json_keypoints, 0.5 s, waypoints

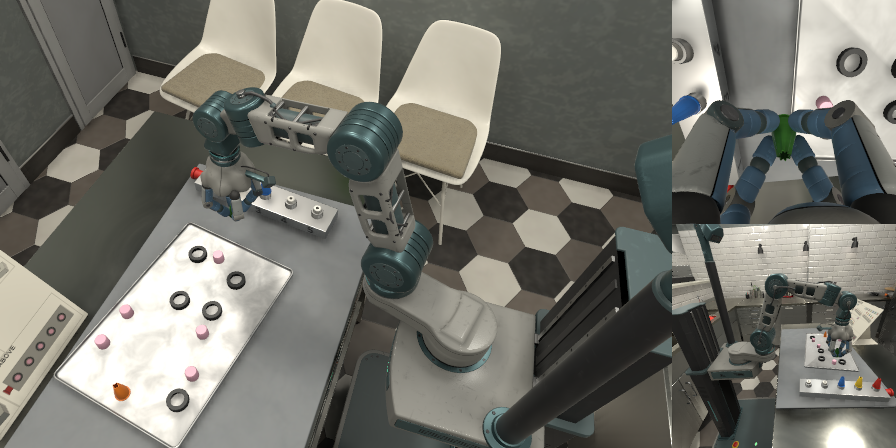R 591 -112 140, 1 0 -100, 80 60 1, 19, tips 0 -19 157, 19 0 157, 0 18 158, -19 0 157. Base. Camera 228 496 993, 13 -59 -79, -96 -28 5
{"arm": {"points": [590.2, -112.8, 259.9, 575.3, -124.0, 139.7, 606.4, -100.7, 140.0], "thumb": [0.0, -19.5, 157.0], "index": [19.4, 0.0, 156.9], "middle": [0.0, 18.4, 157.6], "ring": [-18.6, 0.0, 157.2]}, "base": [0.0, 0.0, 0.000]}

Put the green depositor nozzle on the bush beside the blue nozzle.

{"arm": {"points": [510.6, -223.1, 246.1, 500.9, -230.4, 126.1, 519.9, -215.5, 126.1], "thumb": [0.0, -11.4, 153.6], "index": [7.6, 0.0, 151.4], "middle": [0.0, 4.4, 151.0], "ring": [-6.5, 0.0, 151.2]}, "base": [0.1, 0.0, 0.000]}
